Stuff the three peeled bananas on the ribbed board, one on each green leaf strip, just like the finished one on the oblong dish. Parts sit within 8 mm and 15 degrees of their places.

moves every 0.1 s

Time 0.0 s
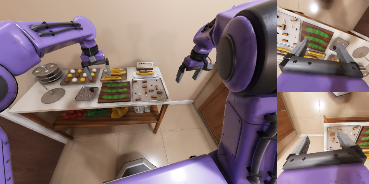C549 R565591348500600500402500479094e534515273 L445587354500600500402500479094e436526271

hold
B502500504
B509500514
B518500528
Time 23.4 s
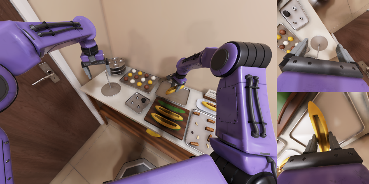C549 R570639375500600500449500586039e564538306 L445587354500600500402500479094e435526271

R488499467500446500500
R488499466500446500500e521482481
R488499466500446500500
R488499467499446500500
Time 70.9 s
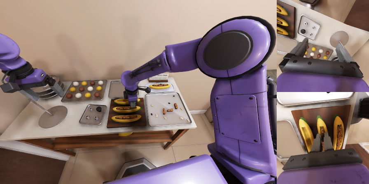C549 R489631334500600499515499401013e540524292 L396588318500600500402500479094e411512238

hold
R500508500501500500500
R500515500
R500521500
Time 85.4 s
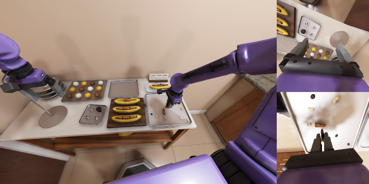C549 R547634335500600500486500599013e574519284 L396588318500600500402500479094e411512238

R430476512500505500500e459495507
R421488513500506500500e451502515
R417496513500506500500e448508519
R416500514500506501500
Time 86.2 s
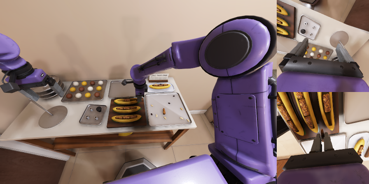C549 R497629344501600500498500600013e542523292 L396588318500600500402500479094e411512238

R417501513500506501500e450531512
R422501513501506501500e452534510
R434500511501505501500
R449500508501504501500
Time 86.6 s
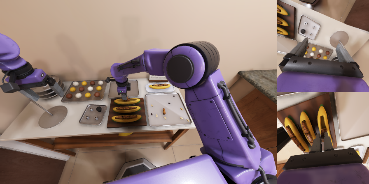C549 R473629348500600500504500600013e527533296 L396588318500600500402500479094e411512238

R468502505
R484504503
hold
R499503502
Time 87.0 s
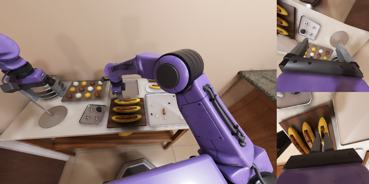C549 R467630349500600500506500600013e521538296 L396588318500600500402500479094e411512238

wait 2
R500500500
hold
R500504500
R500512500
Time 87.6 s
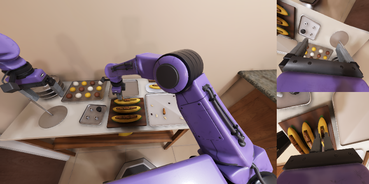C549 R467631349500600500506500600013e521538297 L396588318500600500402500479094e411512238

R500519501
R500521501
R500517501500501500500
hold
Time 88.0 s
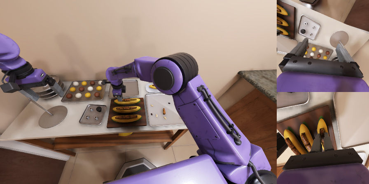C549 R467637349500600500506500600013e520541298 L396588318500600500402500479094e411512238

R501505500500501500515
hold
hold
hold
hold
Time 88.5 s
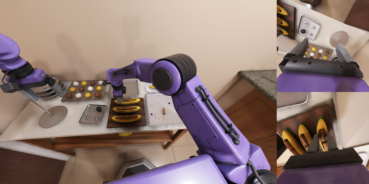C549 R467638350500600500507500600028e520542298 L396588318500600500402500479094e411512238

hold
R500492499
R500486499500499500500
R504484499500497500500
R512488498500493500500
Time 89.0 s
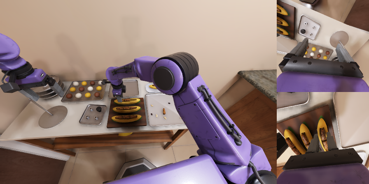C549 R467635349500600500506500600028e520540297 L396588318500600500402500479094e411512238

R529494494500483500500
R547497490500473500500e538475502
R565499485500462500500e554470503
R577499482499455500500e566470503
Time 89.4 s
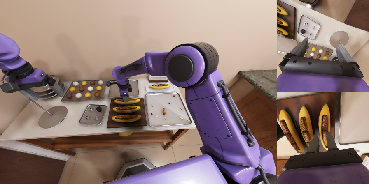C549 R479633347500600500482500598028e530533297 L396588318500600500402500479094e412512238

R583499481499451500500e573474501
R586500480499449499500e578480498
R587500480500448499500e582486494
R588501480500448499500e585493490
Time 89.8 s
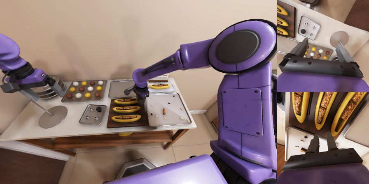C549 R506633341500600500434500575028e554526297 L396589318500600500402500479094e411512238

R587502480500448499500e587500485
R585506480500450499500e585508482
R575515482499455499500e574515484
R562524485499463499500e558520490
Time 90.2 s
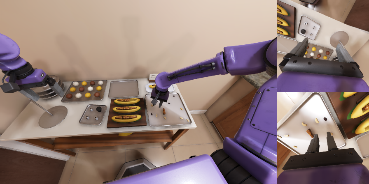C549 R532635335499600500405499530028e581527291 L396588318500600500402500479094e411512238

R542526490499475499500
R525523494500485499500
R512515498
hold
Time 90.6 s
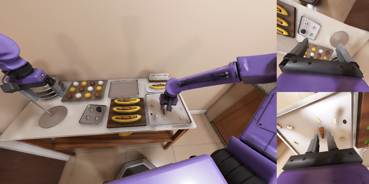C549 R542642332500600500400500507028e590531290 L396588318500600500402500479094e411512238

hold
hold
hold
R501505500
R501510500500499500500
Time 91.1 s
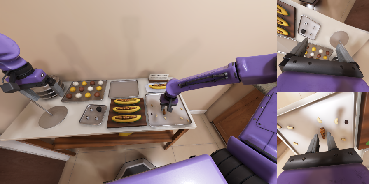C549 R543643332500600500400500507028e590532291 L396588318500600500402500479094e411512238

R501513500
R500513500
hold
R500505500
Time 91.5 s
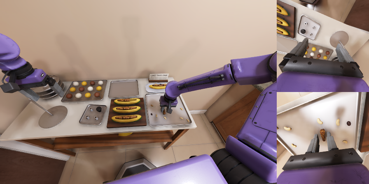C549 R543647332500600500400500506028e589533293 L396588318500600500402500479094e411512238

hold
hold
hold
R500500500500500500484
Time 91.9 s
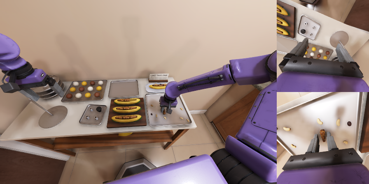C549 R543647332500600500400500506023e589533293 L396588318500600500402500479094e411512238

hold
hold
hold
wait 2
R500492500
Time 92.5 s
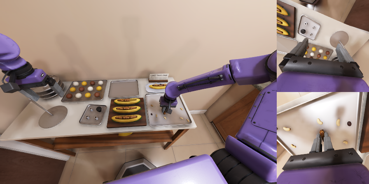C549 R543647332500600500400500506013e589533293 L396588318500600500402500479094e411512238

R498483501500501500500
R492469503500506500500e501488487
R482460506500513500500e493484487
R466458511500524500500e474479494
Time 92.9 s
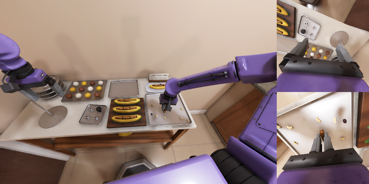C549 R541640333500600500401500511013e589530290 L396588318500600500402500479094e411512238

R450462516500535500500e454478502
R436475520500544500500e435482511
R428487523500550500500e425489516
R424496524500553501500
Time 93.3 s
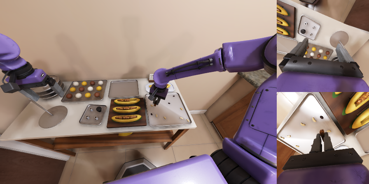C549 R524630339501600500414501551013e572524292 L396589318500600500402500479094e411512238

R423499525500554501500
R425500524500553501500
R429501523500550501500
R440501519500542501500e445517505
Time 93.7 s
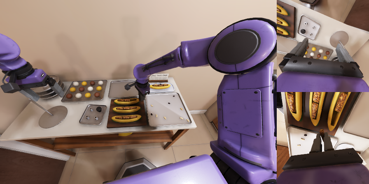C549 R501630347501600499456501590013e547526296 L396589318500600500402500479094e411512238

R454501514501532501500e460516504
R472502509501520501500e477511503
R487504505
hold
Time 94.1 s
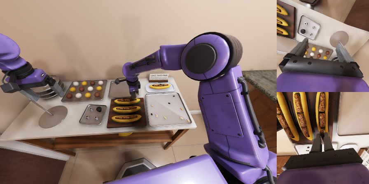C549 R489630350500600500483500599013e536530297 L396589318500600500402500479094e411512238

hold
R500501501
hold
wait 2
R500508500
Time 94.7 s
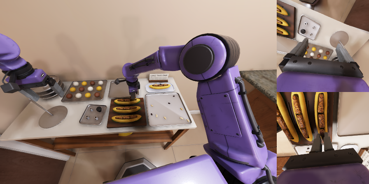C549 R489631351500600500484500599013e536531298 L396589318500600500402500479094e411512238

R501516500
R501521500
R501520500
R500513500
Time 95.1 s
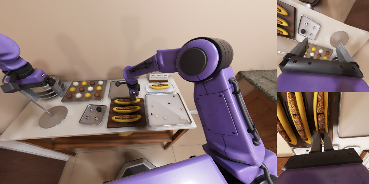C549 R489636351500600500484500599013e535533299 L396589318500600500402500479094e411512238

R500508500500500500515
hold
hold
hold
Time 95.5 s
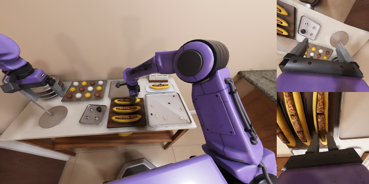C549 R489638351500600500484500599028e534534300 L396589318500600500402500479094e411512238

hold
hold
R500492500
R500485500
R501483499
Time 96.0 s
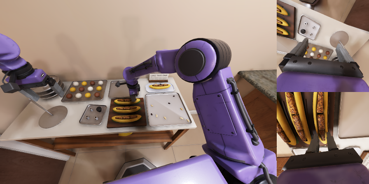C549 R489636351500600500484500599028e535533299 L396589318500600500402500479094e411512238

R504488497500497500500
R512494492500489500500
R522497486500479500496
R536499477500465500500e539484496
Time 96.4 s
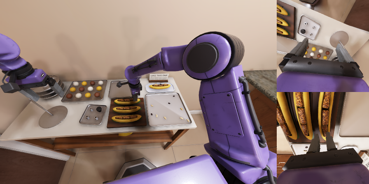C549 R493634348500600500471500596024e538530298 L396589318500600500402500479094e411512238

R548499469500454500500e553482495
R556500463500446500500e564484493
R560501461500443500500e568487490
R561507460499442499500e569494490
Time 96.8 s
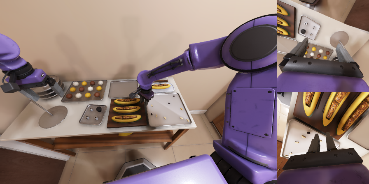C549 R510634337499600501424499565024e556524295 L396589318500600500402500479094e411512238

R559514461499442499500
R553525465499448499500
R544533471500457500500
R530533480500471500500
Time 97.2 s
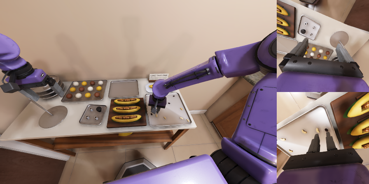C549 R526641327500600500401500516024e574525293 L396588318500600500402500479094e411512238

R518526488500483500500e511511508
R508515494e504508506
hold
hold
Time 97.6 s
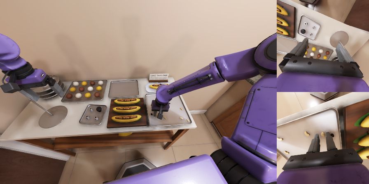C549 R530646324500600500400500505024e577528295 L396589318500600500402500479094e411512238

hold
R500500500
hold
R500503500
R500507501500500499500
R500511501
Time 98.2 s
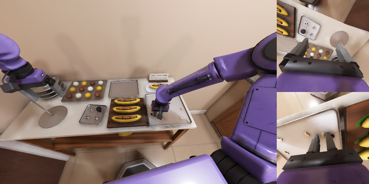C549 R530647324500600500400500505024e576528296 L396588318500600500402500479094e411512238

R500512501
R500510501
hold
R500503500
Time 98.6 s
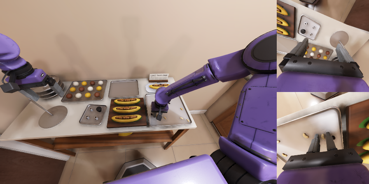C549 R530650325501600500400501506024e574530298 L396588318500600500402500479094e411512238

hold
hold
R500500500
R500500500500500500486
hold
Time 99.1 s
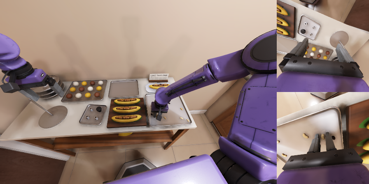C549 R529651325501600500400501506011e574530298 L396588318500600500402500479094e411512238

hold
hold
hold
hold
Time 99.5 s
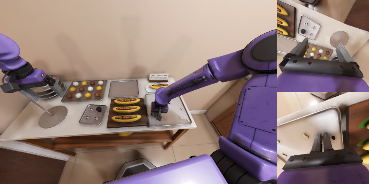C549 R529651325501600500400501506011e574530298 L396588318500600500402500479094e411512238

R500492500
R499482499500499500500
R492467499500493500500e515491485
R482457497500485500500e515491484
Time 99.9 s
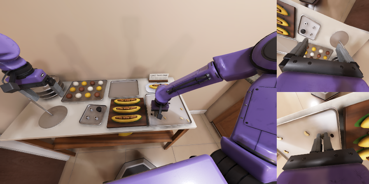C549 R528645324501600500400501502011e576528295 L396588318500600500402500479094e411512238

R466457495500473500500e506495492
R451464493500462500500e493500503
R439477491500452500500e479507516
R432488490500447500500e469514524
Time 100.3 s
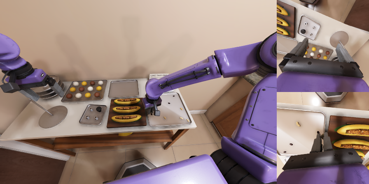C549 R514634323501600500407501462011e575527295 L396588318500600500402500479094e411512238

R430496490500444501500e463518528
R429499489500443501500e459522529
R429500489500443501500e456524527
R429500489500443501500e454527524
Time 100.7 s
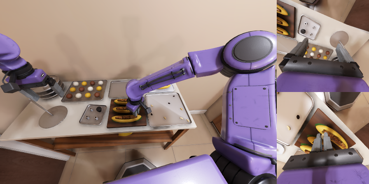C549 R491633320501600500446501416011e563533303 L396589318500600500402500479094e411512238

R431500489500446501500e454528520
R437500490500450501500e457528516
R450501492500461501500
R465501495500472501500
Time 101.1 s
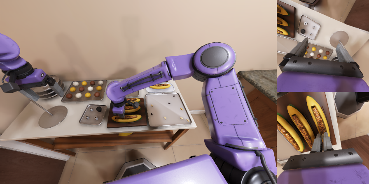C549 R473633317500600500495500400011e549541309 L396588318500600500402500479094e412512238

R480501497500484501500
hold
hold
hold
hold
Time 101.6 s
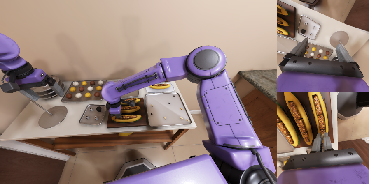C549 R469633316500600500505500400011e546544310 L396588318500600500402500479094e411512238

R500503500
R500506500
R500509499
R500508500
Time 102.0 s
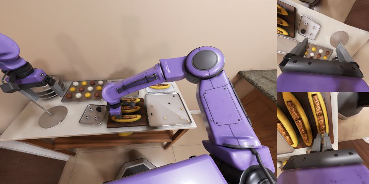C549 R469635316500600500505500400011e545544310 L396588318500600500402500479094e411512238

R500506500
R500503500500500500515
hold
hold
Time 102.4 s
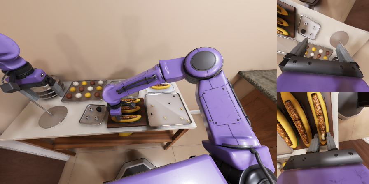C549 R469636316500600500505500400026e545545310 L396588318500600500402500479094e411512238

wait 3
R500493500
R500487500
R501485500500501500500
R505489500500504500494
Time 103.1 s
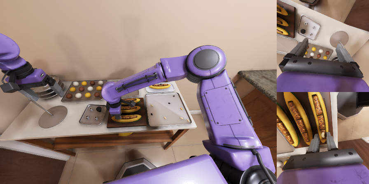C549 R469633316500600500505500400022e545543310 L396588318500600500402500479094e411512238

R516494503500512500500
R529498506500522500500e523488496
R547499511500535500500e536483493
R562500513500546499500e546479488
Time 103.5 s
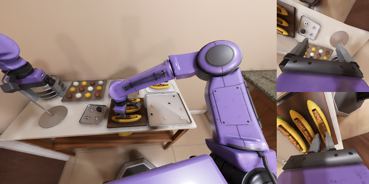C549 R479632318499600500480500402020e552540308 L396589318500600500402500479094e411512238

R573500515500554499500e552476482
R578502516500558499500
R579509516499559500500
R577517516499558500500e543486479
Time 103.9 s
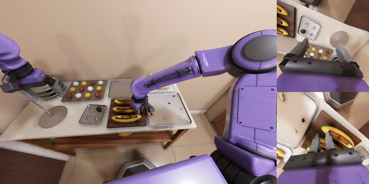C549 R502633323500600500427500432020e567532302 L396588318500600500402500479094e411512238

R569529514499552500500e531494487
R557536512500543499500e519501495
R539534508500530499500e507504501
R523527505500517499500
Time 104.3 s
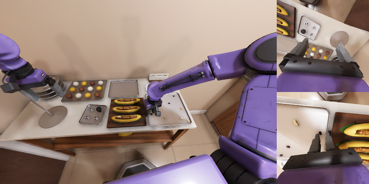C549 R519643327500600500404500471020e576532299 L396588318500600500402500479094e411512238

R511516502500508499500
hold
hold
R500500500
hold
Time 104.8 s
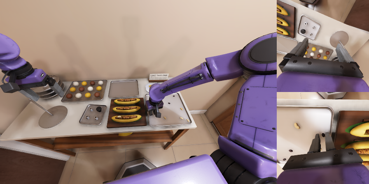C549 R521646327500600500403500476020e575533300 L396588318500600500402500479094e411512238

hold
hold
R500501499500501501500
R500502498500503501500
R500506498
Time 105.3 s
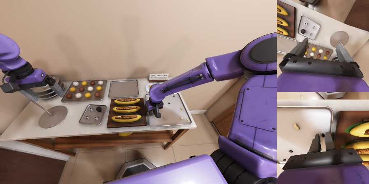C549 R521647327500600500403500477020e575533300 L396588318500600500402500479094e411512238

R500509499
R499511500
R500510500
R500507500
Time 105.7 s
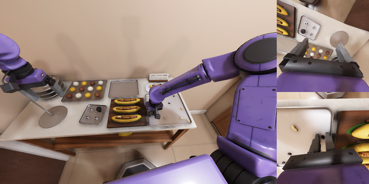C549 R521650326500600500402500478020e573533301 L396588318500600500402500479094e411512238

hold
hold
hold
R500500500500500500489
hold
